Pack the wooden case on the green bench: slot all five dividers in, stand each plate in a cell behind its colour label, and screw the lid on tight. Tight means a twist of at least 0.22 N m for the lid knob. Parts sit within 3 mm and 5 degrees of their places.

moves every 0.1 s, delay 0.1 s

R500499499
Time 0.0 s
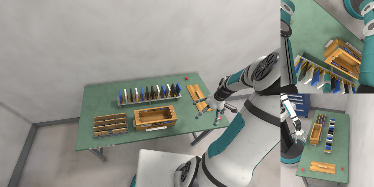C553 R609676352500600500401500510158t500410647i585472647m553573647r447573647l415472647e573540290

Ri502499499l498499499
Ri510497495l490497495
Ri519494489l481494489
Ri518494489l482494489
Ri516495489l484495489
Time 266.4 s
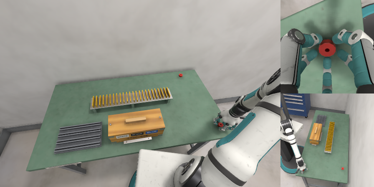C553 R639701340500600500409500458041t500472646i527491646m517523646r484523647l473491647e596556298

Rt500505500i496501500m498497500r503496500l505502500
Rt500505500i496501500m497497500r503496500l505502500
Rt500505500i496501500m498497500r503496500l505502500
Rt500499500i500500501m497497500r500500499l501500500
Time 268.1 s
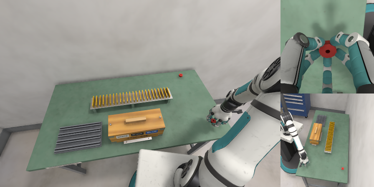C553 R621689342500600500418500443028t500479646i522493646m513518646r487518647l480494647e583546294

R452481503501485501500
R452481503500486501500
R452481504500486501500
R452481504500486501500
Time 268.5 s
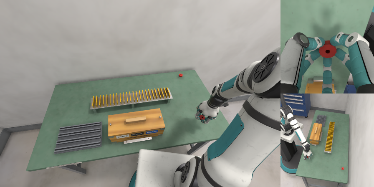C553 R597680344501600500434501425028t500479646i522493646m513518646r487518647l480494647e570539288

R452481504500486501500i488505494m492491494r507489494l513502494
R452481504500486501500
R452481503500485501500
R453480503500485501500
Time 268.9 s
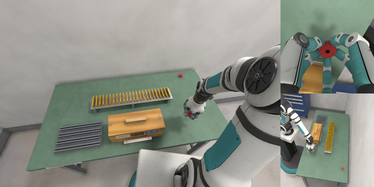C553 R576672346501600500452501412028t500479646i522493646m513518646r487518647l480494647e560534280

R453481501500486501500
R452481499500486501500
R453481495500486501500
R453481492500486501500
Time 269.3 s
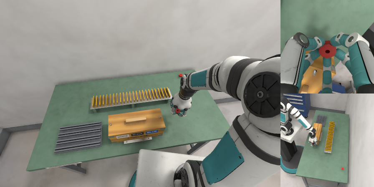C553 R555664346501600501473501404028t500479646i522493646m513518646r487517647l480494647e553532272

R454481488500486501500
R457482486499487501500
R467486487499490501500
R479491490500494501500
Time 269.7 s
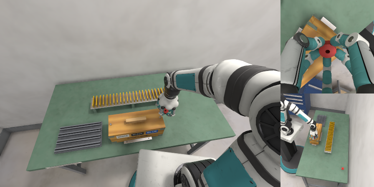C553 R536657340501600500493500400028t500479646i522493646m513518646r487517647l480494647e551531263

R490495495500497501500
Rm493490494r509490494l513503493
hold
hold
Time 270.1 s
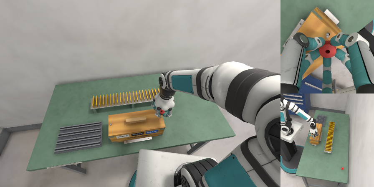C553 R532655338500600500497500400028t500479646i522493646m513518646r487518647l480494647e551530260

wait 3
R502500500
hold
hold
R501499499
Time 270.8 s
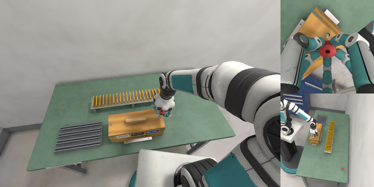C553 R532655339500600500497500400028t500479646i522493646m513518646r487518647l480494647e551530260

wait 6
R501504499
R501509499
R500512499
R500511500
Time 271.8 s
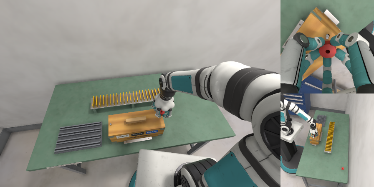C553 R532657339500600500497500400028t500479646i522493646m513518646r487518647l480494647e551530262

R501511499
R501511499
R501510499
R501509499
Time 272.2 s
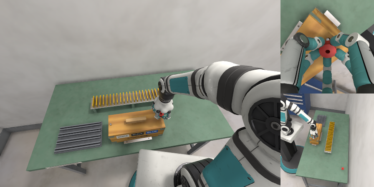C553 R532663339500600500497500400028t500479646i522493646m513518646r487518647l480494647e550531266

R501507499
R501505500
hold
R501500499
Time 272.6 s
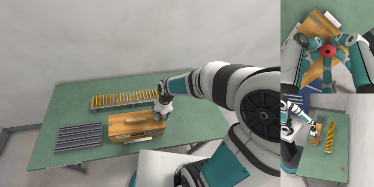C553 R532666339500600500497500400028t500479646i522493646m513518646r487518647l480494647e549531269

hold
hold
R501500499500513500500
R501500499500528500500
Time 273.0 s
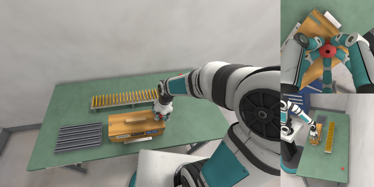C553 R532666338500600500494500400028t500479646i522493646m513518646r487518647l480494647e549531269

R501500500500540500500
R501500500500548500500
R501500499500551500500
R501500499500551500500
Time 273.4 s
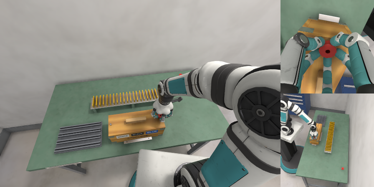C553 R532667339500600500436500423027t500479647i522493646m513518646r488518647l480494647e549531269

R501500499500551500500
R501499499500552500500
R500499499501552500500r508490494l513501493
R500499499501551500500
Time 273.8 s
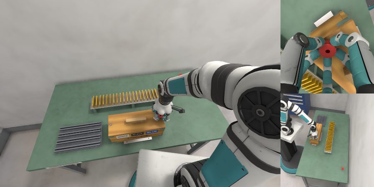C553 R532667339500600500400500490027t500479647i522493646m513518646r488518647l480494647e549531269

R500499499500551501500
R500499499500551501500
R500499499500552500500
R500499499500552500500
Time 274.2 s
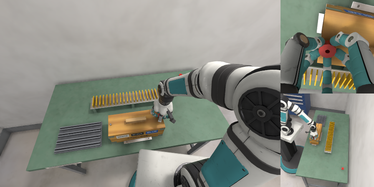C553 R532667338500600500416500555027t500479647i522492646m513518646r487518647l480493646e549531269

R500499499500551500500
R500499499500551500500
R500499499501552501500
R500499500501552501500
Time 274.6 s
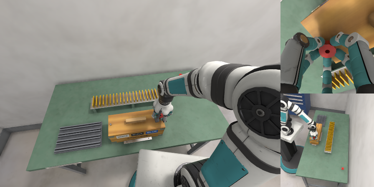C553 R532667338501600500489500599027t500479647i521493646m513518646r487518647l480493646e549531269

R500499500500551500500
R500499500500551500500
R500499500501552500500
R501499500501552500500
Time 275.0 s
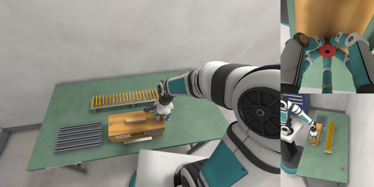C553 R532667338500600500562500578027t500479647i521493646m513518646r487518647l480493646e549531269

R501499500500551501500
R501499500500551501500
R501499500500552500500
R501499500500552500500
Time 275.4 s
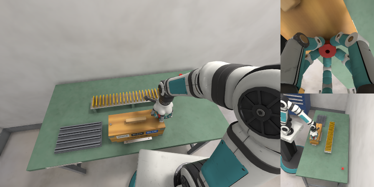C553 R532667338500600500598500522027t500479647i522493646m513518646r487518647l480493646e549531269

R501499500500551500500
R501499500501551500500
R501499500500551500500
R501499500500546500500
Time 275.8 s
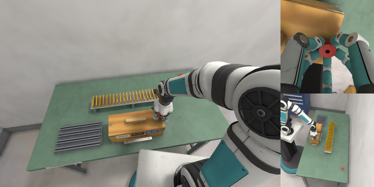C553 R532667338500600500579500439027t500479647i522493646m513518646r487518647l480494646e549531269

R501499499500538500500
R501499499500524500500
hold
hold
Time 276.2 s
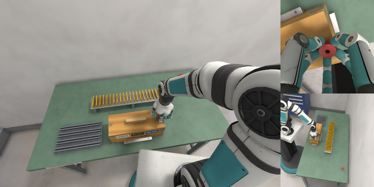C553 R532667338500600500544500410027t500479647i522493646m513518646r487518647l480493646e549531269

R502499499500501500500t500508496i490505495m493492495r507491495l512501495
R502499499500499500500t500504498i495502498m497496498r503496498l505501498
R501499499500487500500t500499500i501500500m501500500r501500500l500500499
R501500499500472500500m501500500r500501500l500500499
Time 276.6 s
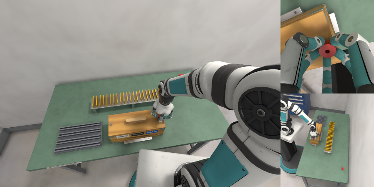C553 R532667338500600500543500410028t500478647i522493646m513518646r487518647l480493647e549531269

R501500499500459500500m501501500l499500500
R501500500500451500500t500499500i501500500r500501500
R501500499500448500500t500498500i502499500m501502500r500502500l498500500
R501499499500448500500t500496500i503499500m502503500r499503500l497499500
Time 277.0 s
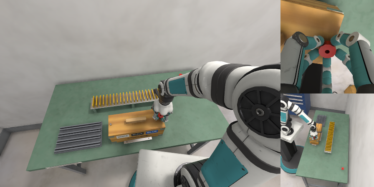C553 R532667338500600500585500447031t500477647i523493646m514519646r485519647l478493647e549531270

R501499499501448500500t500497499r499503499
R501499500501448500500i501500500
R501499499500448500500m501500500
R501499500499448500500l499500500
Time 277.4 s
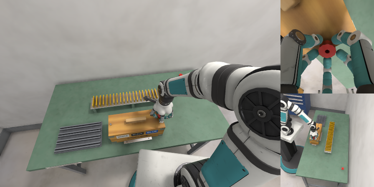C553 R532667338500600501595500532038t500473646i526492646m515522646r485522646l475492647e549531269

R501500500500448500500
R501500499500448500500
R501499499500448500500
R501499499500448500500
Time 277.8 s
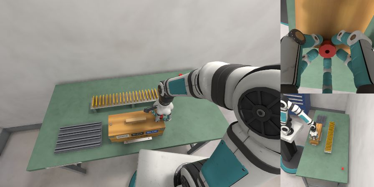C553 R532667338500600500544500590038t500473646i526492646m516522646r484522646l475492647e549531269

R501499499500448500500
R501499499500448500500
R501499500500448500500
R501500500500448500500
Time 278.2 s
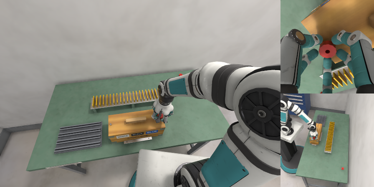C553 R532667338500600500467500594038t500473646i526492646m516522646r484522646l475492647e549531269

R500500499500448500500
R500499499500448500500
R501499499500448500500
R501499500500449500500
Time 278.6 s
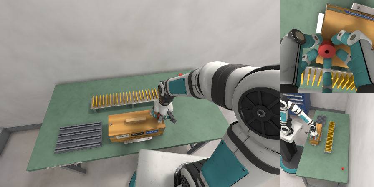C553 R532667338500600500410500543038t500473646i526492646m516522646r484522646l475492647e549531269

R501499499500449500500
R501499499500448500500
R501500499500448500500
R501500500500448500500
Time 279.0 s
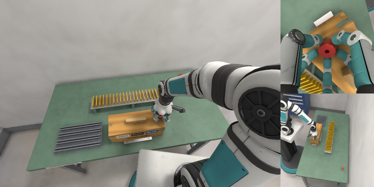C553 R532667338500600500406500467038t500473646i526492646m516522646r484522646l475492647e549531269

R501499500500448500500
R501499499500448500500
R501499499501448500500l501500499
R501499499501454500500t500503500i496501500m498497500r502497500l505501499
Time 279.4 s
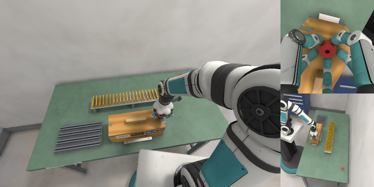C553 R532667338500600500457500410038t500473646i526492646m516522646r484522646l475492647e549531270

R501499499500462500500t500504500m497497500r502496500l505502500
R501500499500475500500i496501500m497497500r502496500
R501500499500490500500t500504500i495502500m497497500r503496500l499500500
R501499499500508500500t500504500i500500499m498496500r503496500
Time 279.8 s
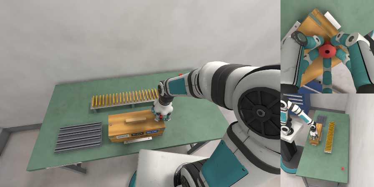C553 R532667338500600500504500400031t500476646i523493647m513519646r486519647l478493647e549531269

R501499499500524501500t500502500i500500499m499498500r500501500
R501500499500538501500t500502499i494502498m497497498r503496498l507502498
R501500500500547500500t500505497i489504496m494494495r505492495l512504496
R501500500500551500500t500508495i487505494m492491493r507488493l514505494
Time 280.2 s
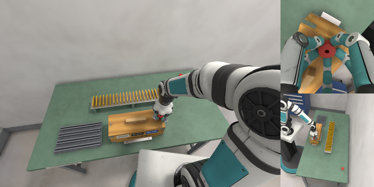C553 R532667338500600500472500404029t500477647i522493646m514517647r487519647l477492646e549531269

R501500499500552500500m492491494l513504494
R501499499500552500500
R501499499500552500500t500506497l513503494
R501499500500553500500
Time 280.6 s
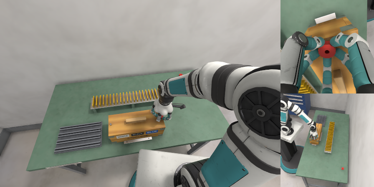C553 R532667338500600500408500460027t500479645i521494646m513517646r487518646l478494647e549531269

R501499500500553500500
R501499499500552500500
R501499499500552500500
R501499500500552501500
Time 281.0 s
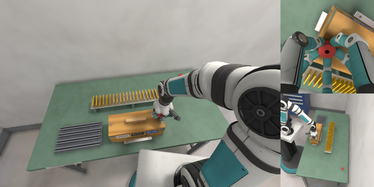C553 R532667338500600500407500538027t500478646i521494646m513517646r487518646l479493647e549531269

R501499500500552501500
R501499499500552500500m491492495
R501499499500552500500
R501499499500553500500
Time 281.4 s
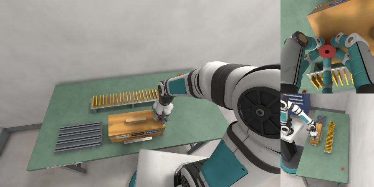C553 R532667338500600500453500588027t500478646i521494646m513517646r487518646l479493647e549531269

R501499499500553500500
R501499499500552500500
R501499499500552501500
R501499499500552501500
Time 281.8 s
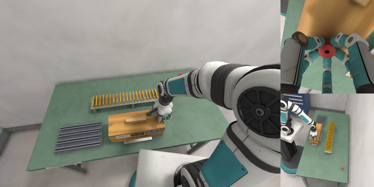C553 R532667338500600500539500592027t500478646i521494646m513517646r487517646l479493647e549531270

R501499499500552500500
R501499499500552500500
R501499499500552500500
R501499499500553500500
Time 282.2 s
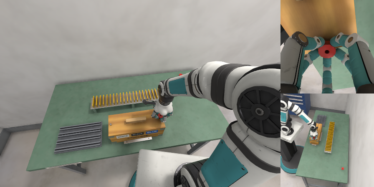C553 R532667338500600500593500537027t500478646i521494646m513517646r487517646l479493647e549531270

R501499499500553500500
R501499499500552500500i489503494m491493494r507490494l514503493
R501499499500552500500
R501499499501552500500
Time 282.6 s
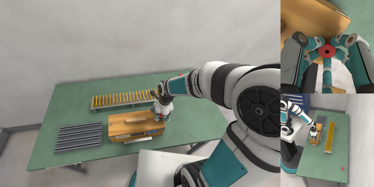C553 R532667338500600500592500460027t500478646i521494646m512517646r487517646l479493647e549531270

R501499499501548500500
R501499499500541500500
R501499499500529500500
R501499499500514500500i489502495r507491495
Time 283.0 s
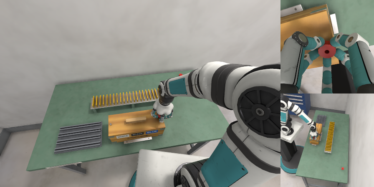C553 R532668338500600500547500412027t500478646i521494646m512517646r487517646l479493646e549531270

Rt500504499i492501498m494496497r505494497l510502496
Ri492501497l510502495
hold
Rt500503498i496501498m496498498r503496498l506501497
R500499500500501500500t500500499i499500500m499500500r500499500l501500500
R500499500500495500500i501500500m501500500r500501500l499500500
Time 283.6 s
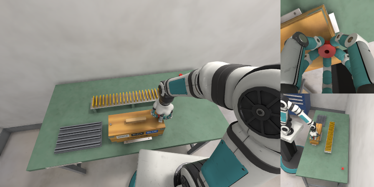C553 R532667338500600500541500409028t500478646i521493647m513517646r487518646l478493647e549531269

R501499499500480500500t500499500m500501500
R501500499500466500500t500499500i501499499m500500499r500501499
R501500499500456500500t500498500m501501499r500501499l499500500
R501499500500450500500t500497500i502498500m501502500r499502500l498499500
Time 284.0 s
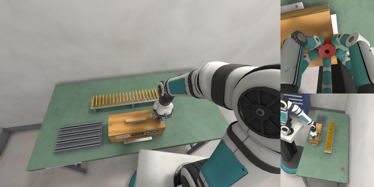C553 R532667338500600500564500423031t500476646i523494647m513519646r486519647l477492647e549531270

R501499500500448500500i502499500m502502500r499502500
R501499499500448500500t500499500r499501500
R501500499500448500500r499501500l499500500
R501500499500448501500l499500500
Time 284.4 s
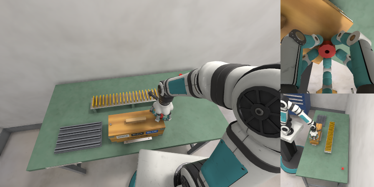C553 R532667338500600500599500490036t500473646i525492646m515521646r485521646l476492647e549531270

R501499499500448501500i501500500r499501500
R501499499500447500500
R501499500500447500500t500499500m501501500
R501499500500448500500m501501501
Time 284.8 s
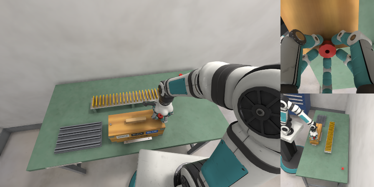C553 R532667338500600500583500556037t500474646i525492646m515521646r484521646l475492647e549531269

R501499499500448500500
R501500499500448500500
R501500499500448500500
R501499500500448500500
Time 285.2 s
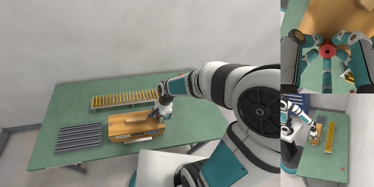C553 R532667338500600500509500600039t500473646i526492646m516522647r484522646l475492647e549531270

R501499499500448500500
R501499499500448500500
R500499499500448500500
R500499500500448500500
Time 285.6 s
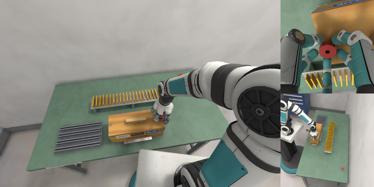C553 R532667338500600500443500582039t500473646i526492646m516522647r484522646l475492647e549531270

R501500500500448500500
R502500499500448500500
R501499499500448500500
R501499499500447500500
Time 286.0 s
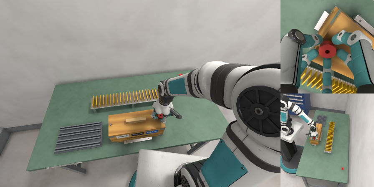C553 R532668338500600500402500518039t500473646i526492646m516522647r484522646l475492647e549532270

R501499499500447500500
R501499499500448500500
R501499499500448501500
R501500499500448501500
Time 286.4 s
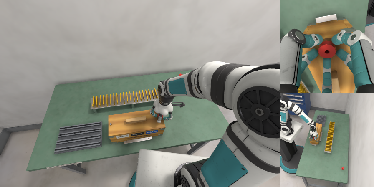C553 R532667338500600500425500434039t500473646i526492646m516522647r484522646l475492647e549531270

R501500500500450500500t500501501i498500500m498498500r501499500l502501500
R501499500501457500500t500504501i496501500m496495500r503497500l505502500
R501499499501467500500i496501500
R501499499500481500500t500506500i496501500m496495500r503496500l505502500
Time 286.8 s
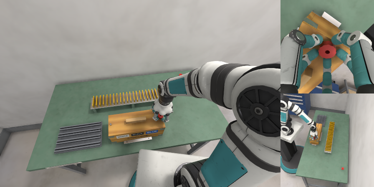C553 R532667338500600500488500401036t500474647i524492646m515521647r485521646l476492647e549531270

R501499499500496500500t500506499i496501500m496495499r500501500l501500499
R501499499500514500500t500501499i495501500m500499499r500501500
R501500499500530500500t500503498i499500499m498496498r502498499l503501498
R500500499500543500500t500506497i495503497m495493496r504493497l509503497
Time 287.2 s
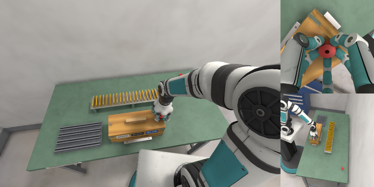C553 R532667338500600500496500400031t500477647i521493647m513518648r486520647l478493647e549531269

R500499499500550500500t500509496i491505495m491490494r507489495l513504495
R501499499500551501500t500510496i488506494m490488493r507488494l515504494
R501499500500552501500m490489493
R501499500500552500500i489506494l514503493
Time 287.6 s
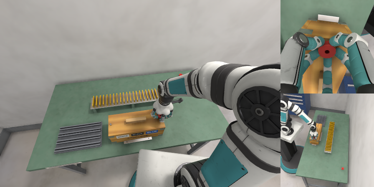C553 R532668338500600500440500420028t500478647i520492646m513517647r487519646l479494647e549531270

R501499499500552500500m490489493
R501499499500552500500
R501499500500553500500
R501499500500553500500
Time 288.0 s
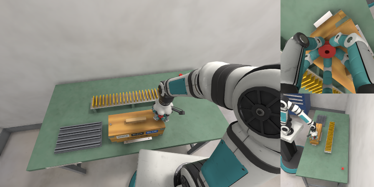C553 R532668338500600500400500496028t500479647i520493646m512517647r487519647l479494647e549531270

R501499500500552500500
R501499500500552500500
R501499500500552500500i489506494m490489493l514502494
R501499500500552500500
